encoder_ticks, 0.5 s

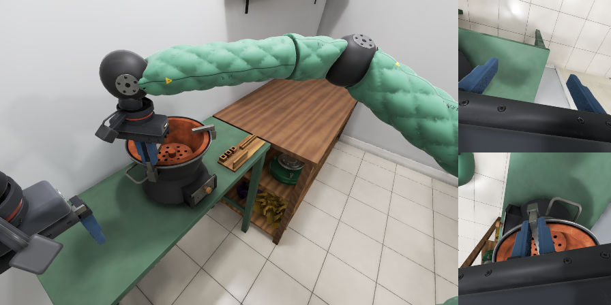R joints 110 6 -101 73 -68 88 -62, 835 182 234, 0 0 -100, 79 61 0, 12. L joints 117 66 -97 111 -74 102 -128, 674 407 283, 0 0 -100, -12 99 0, 110. Torso joints 523. Base. Camera 443 329 595, 50 -57 -66, -72 -69 6
3304,2115,901,2880,1269,3044,1337,12,3378,2802,942,3307,1205,3210,597,110,523,0,0,2048

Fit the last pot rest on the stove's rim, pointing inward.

3298,2116,897,2885,1263,3037,1340,0,3378,2802,942,3307,1205,3210,597,110,523,0,0,2048
